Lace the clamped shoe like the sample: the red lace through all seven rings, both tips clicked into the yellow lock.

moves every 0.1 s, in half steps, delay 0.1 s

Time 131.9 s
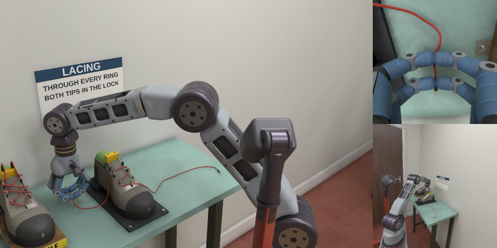C524 R417662478497600499419497441000t519494632i518506632m482508630r482493631e512582462

R524448483495558527500
R525452481493564528500
R524454479490564531500
R524454479486564533500t499509493i500486490m500487492r500512492
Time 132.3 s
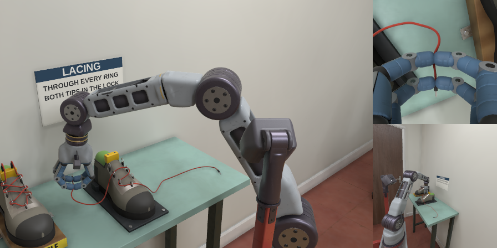C524 R421652475478598500405479479000t519494632i518506632m482508630r482493631e529571459

R524452479483564531500t500509494i500487491m500489493r500511493
R525452481481562530500t500508494i500488492m500490494r500510494
R525454481477560531500t500509494i500487491m500489493r500511493
R526458482475558532500t500508494i500488492m500490494r500510494
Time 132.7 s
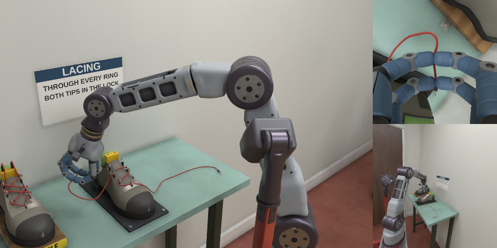C524 R426642471458591503412458524000t519494632i518506631m482508630r482493631e545564455

R530464487475556532500t500509494i500487491m500489493r500511493
R533474497476550530500t500510493i500485490m500486492r500514492
R536492513482536521500t500512492i500483488m500484490r500516490
R535508526489522512500t500511493i500484489m500486491r500514491
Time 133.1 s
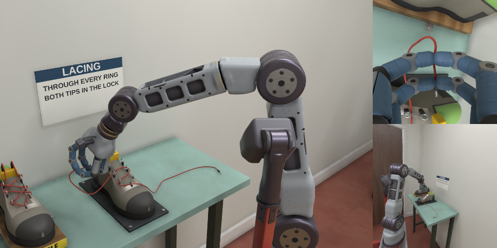C524 R431636469441580508439449560000t519494631i518506631m482508631r482493631e560560453

R530516530496512506500t500508494i500488492m500489493r500510493
R521518524
R512512515
hold
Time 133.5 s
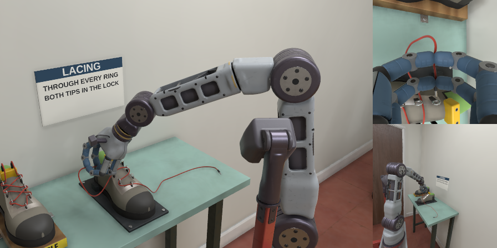C524 R437639475439578510446449567000t519494632i518506632m482508631r482493631e564560453

hold
hold
R502504506501500497500
R504506511502500495500
R507508514
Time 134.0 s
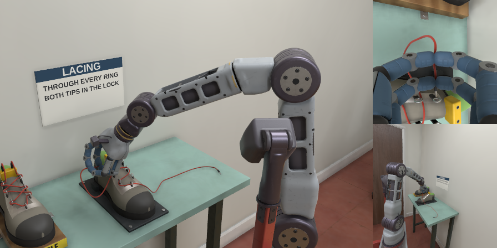C524 R437639476439579510445449566000t519494632i518506632m482508631r482493631e563560453

R509506514
R509506514
R508506512
R507504508
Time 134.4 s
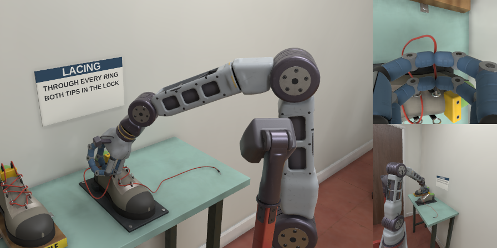C524 R439640478440580511444449566000t519494632i518506632m482508631r482493631e564560453

R504502505
R503500503501500497500
R503498501503502497500
R502496499503504497500
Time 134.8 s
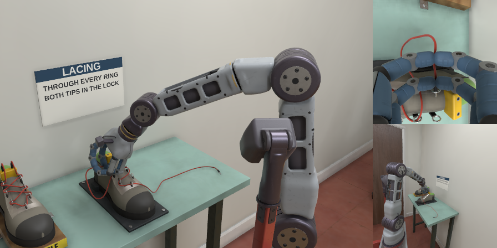C524 R440641479441580511444450566000t519494632i518506632m482508631r482493631e564560453

R501498497504506494500
R499502498510510486500t500509494i500486492m500488493r500512493
R498506501518514479500t500510493i500484490m500486491r500514491
R496510506525520474500t500512491i500482487m500484489r500516489
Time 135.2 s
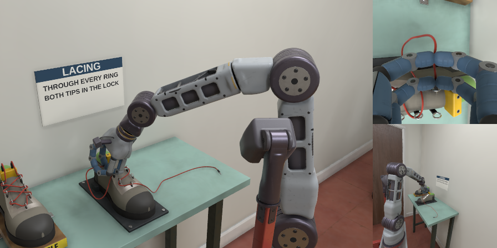C524 R440641479447583518444450566000t519494632i518506632m482508631r482493631e561560453

R496510508526524472500t500513490i500480485m500482487r500518487
R496510508526524472500t500515489i500478484m500480486r500520486
R496508508525522474500t500511492i500483489m500485490r500515490
R498506505522518477500t500510493i500485490m500487492r500513492
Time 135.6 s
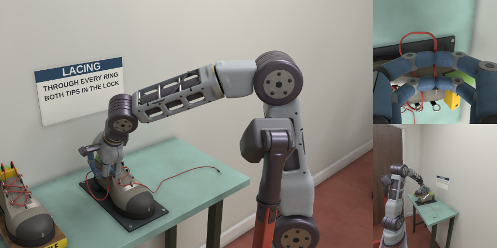C524 R440644481468586539444449566000t519494632i518506632m482507631r482493631e549563452

R497506503519516481500t500508494i500487492m500490493r500511493
R497506503518516479500t500510493i500485490m500487491r500513491
R497506503518516479500t500512492i500483489m500485490r500516490
R499504503514512485500t500510493i500485490m500487491r500514491
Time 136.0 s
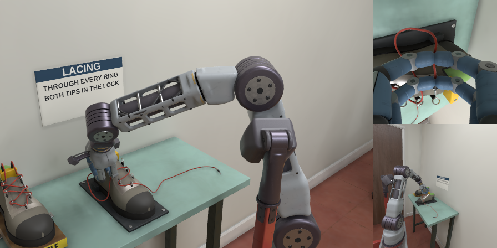C524 R440645483487583553445449566000t519494632i518506632m482507631r482493631e538566450

Rt500511492i500483488m500485490r500516490
R500500500t500513490i500481486m500483488r500518488
Rt500514489i500479484m500481486r500520486
Rt499515489r500520485
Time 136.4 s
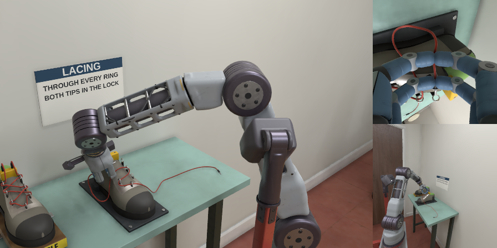C524 R440646483492582557445449566000t519494632i518506632m482507631r482493631e535567449

Rt499510492i500485489m500486490r500514490
Rt500500496i500498495m500497496r500503496
Rt500493498i500507498m500506499r500494499
Rt500492499i500509499m500507499r500493499
Rt500493501i500509501m500508501r500493501
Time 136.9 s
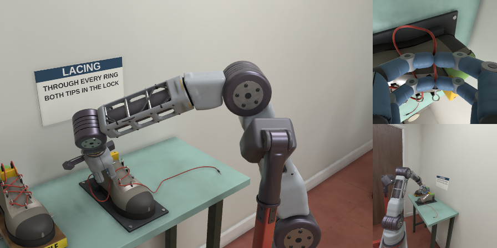C524 R440645483492582557445449566006t519488630i518510629m482511630r482489630e535567449

Rt500497501i500504501m500504501r500497501
Rm500501501
hold
Rm500499500
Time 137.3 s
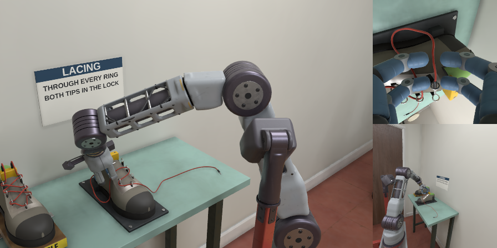C524 R440645483492582557445449566013t519485631i518514630m482515631r482486631e535567449

R500498500
R503492497
R506486494499498503500
R509484497496494508500
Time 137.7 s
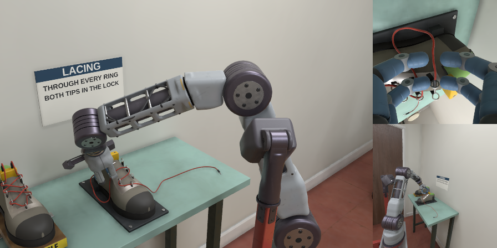C524 R441644482492582557445449565013t519485631i518514630m482514631r482486631e537567449

R513486500493488515500
R517488505488482526500
R519490506486478533500
R519492506485478531500
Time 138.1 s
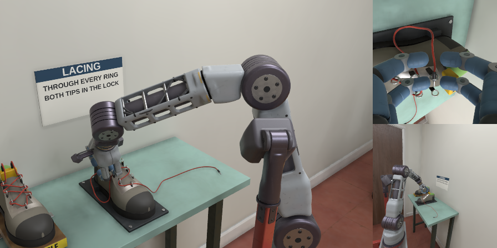C524 R443642483473582550446444563013t519485631i518514630m482514631r482486631e550562451

R517494505488482526500
R510494505491486518500
R506496504494492513500
hold
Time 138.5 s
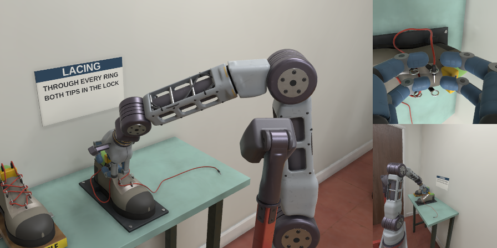C524 R445640483456580541448441561013t519485631i518514630m482514631r482486631e562560452

R502500499499498503500
hold
hold
R504506505510500505500
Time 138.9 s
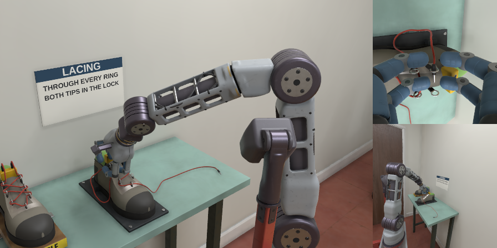C524 R445640483455580540448440561013t519485631i518514630m482514631r482486631e562560452

R505512507519498512500
R502516506517496513500
R498514505509498507500
hold
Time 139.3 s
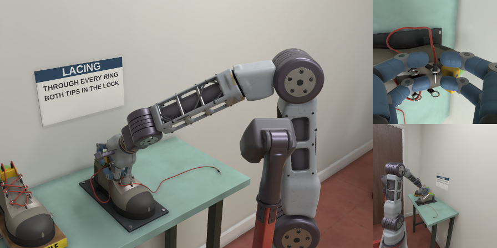C524 R445643485449572547452431554013t519485631i518514630m482514631r482486631e564560451

hold
hold
Rt500504500i500497500m500496500r500503500
Rt500505500i500495500m500495500r500505500
Rt500505500m500495500
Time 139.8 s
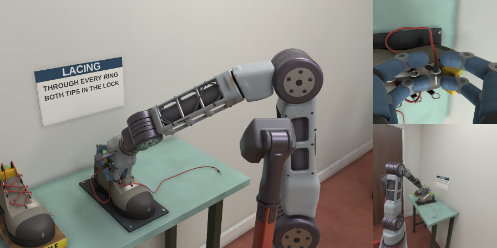C524 R445643485449572547452431554010t519487631i518513630m482512631r482487630e563560451

Rt500504500i500495500m500495500r500505500
Rt500504500i500495500m500495500r500505500
Rt500504500i500495500m500495500r500505500
Rt500504500i500495500m500497500r500502500
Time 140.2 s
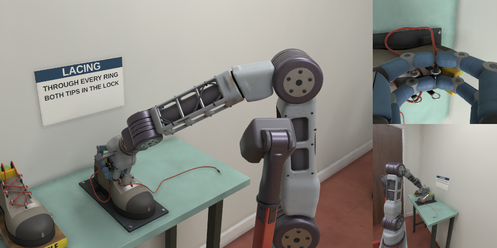C524 R445643485449572547452431554000t519493631i518507631m482507631r482493631e563560451

Rt500505500i500495500m500499499r500500499
Rt500505499i500494499
Rt500502498i500497498m500497498r500502499
R499502503507512491500t500505495i500491494m500491495r500509496
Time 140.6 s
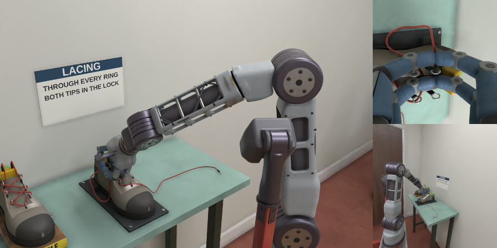C524 R445643485449572547452431554000t519495633i518507633m482507632r482492631e563560451

R496504506517536475500t500511491i500483487m500483489r500517490
R495506504520540472500t500516487i500476480m500475481r500524482
R501502502511524483500t500517487i500475480m500474480r500525480
R508500506499506498500
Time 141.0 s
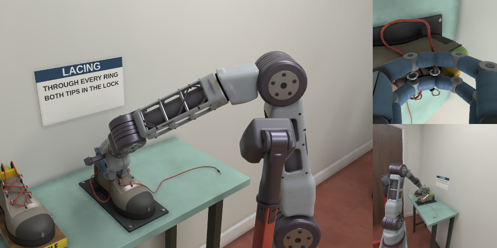C524 R445643486470572562453432557000t519495631i518506631m482507631r482493631e551562450

R512498509490496508500
R513498508477488514500
R515494505464476517500
R517488507466472516500
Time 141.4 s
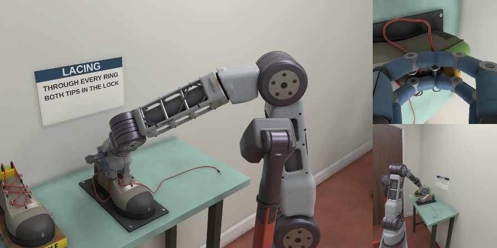C524 R447643487463577553454436561000t519495631i518506631m482506631r482493631e560560451

R517486507481476511500m500475479
R517486505496486501500
R520486508503496490500
R515488505503502490500
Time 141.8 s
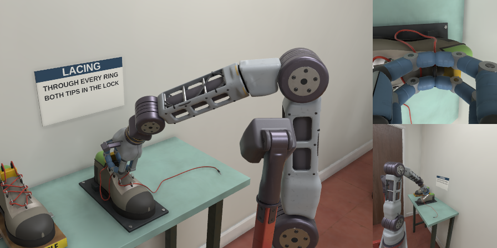C524 R450641488453580538449440562000t519495631i518506631m482506632r482493632e568559452

R508494504
R503498501501500497500
hold
hold
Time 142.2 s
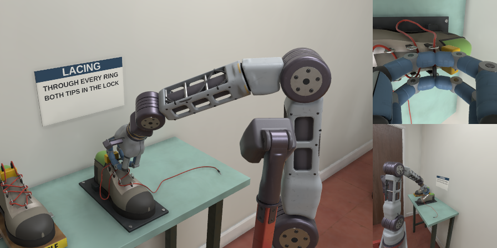C524 R452639489456581539447442561000t519495631i518506631m482506632r482493632e568559452

Rt500513490i500479484m500479484r500521484
R500498500502500499500t500509493i500485489m500484489r500516489
R500480506509494495500t500504496i500491494m500490494r500510494
R500458513517486488500t500501498i500497497m500495497r500505497
R501432521527478480500t500501498
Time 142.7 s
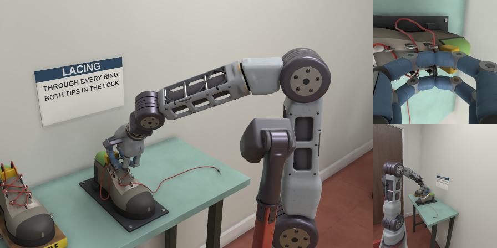C524 R452637490457580541444441558000t519495631i518506631m482506632r482493632e569559452

R502414529536472475500t500501499i500498498
R502396535543466472500
R503388537546464469500
R503386537547462466500
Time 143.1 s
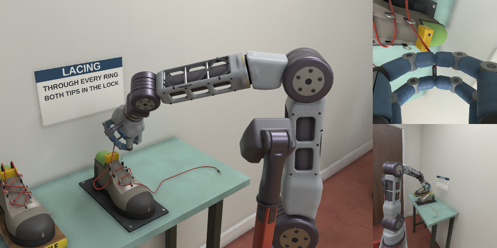C524 R453619496461576553424442528000t519494631i518506630m482506632r482493632e570559451

R502388535548464468500
R503400533543468472500
R503418527536472477500t500501499
R501442521526480482500
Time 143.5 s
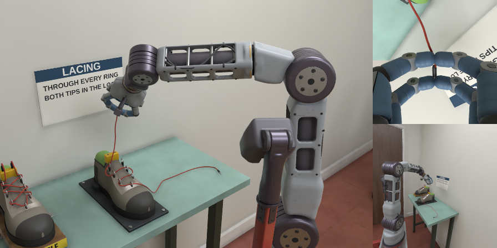C524 R453597503462566565410457492000t519494631i518506630m482506632r482493632e571559451

R498462511517486488500
R482490498504488488500
R462514484490486484500
R436534470479480476500
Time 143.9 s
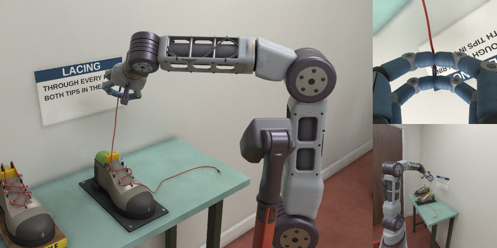C524 R451591504461564566408467478000t519493630i518506630m482506632r482493632e567559452

R418546459472476470500
R405554453467472467500
R397558449464470464500
R395560448463468462500
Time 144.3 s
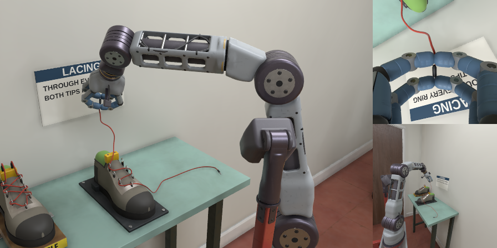C524 R435600495467583545407481467000t519493630i518506630m482506632r482493632e544564455

R397568447463466462500
R413580452465468466500i500498499
R430598457467472467500
R461612467473476471500
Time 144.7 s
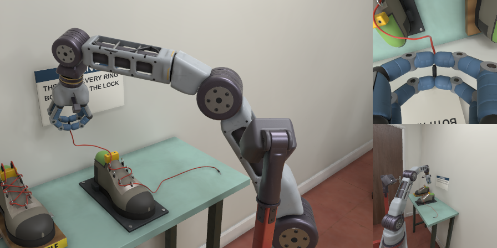C524 R416616484484597516414494449000t519493630i518506630m482506632r482493632e513581461

R488624477477480478500
R516624486482486485500
R526630491487490488500
R532624493490490489500
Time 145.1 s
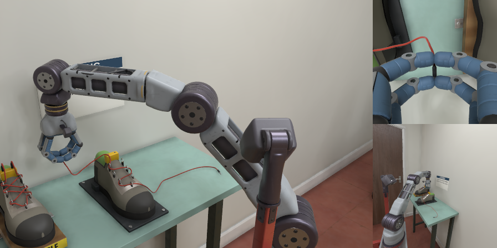C524 R415641479498600500421498439000t519493630i518506630m482506632r482493632e509584463

R525620500490490491500
R505602515493494492500t500501499
R483584531496496495500
R468562541497498499500
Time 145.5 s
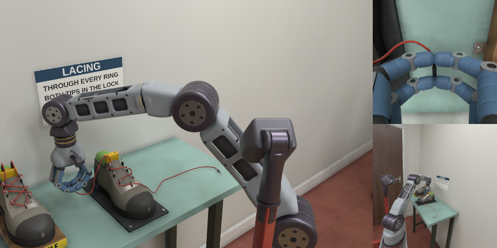C524 R418664480505600495424500435000t519493630i518506630m482506632r482493632e505588466

R464546542
R470532536
R477522525
R488510513t499508495i500489493m500486491r500514491
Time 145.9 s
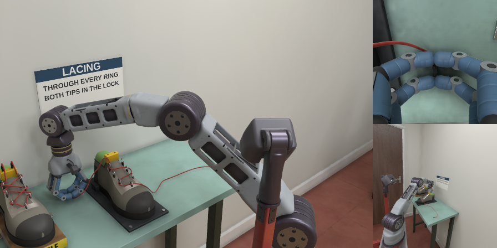C524 R412673488505600494424499435000t519493630i518506630m482506632r482493632e499596470

Rt499514490i500480485m500478483r500522483
Rt500516488i500477481m500475479r500526479
Rt500514490i500479484m500477482r500524482
Rt500510492i500483488m500479485r500521485
